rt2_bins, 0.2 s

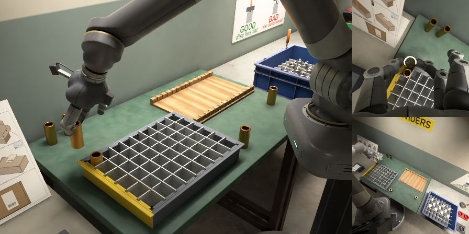R 748 72 1023, 41 -18 -89, -22 -97 9, 27, tips 0 -27 175, 30 100 175, 0 23 177, -30 96 176. Base. Camera 433 822 1501, 5 -86 -51, -100 -7 2

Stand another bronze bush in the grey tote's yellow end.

0 107 138 128 129 129 100 234 128 128 128 128 128 128 128 128 128 128 128 128 128 128 128
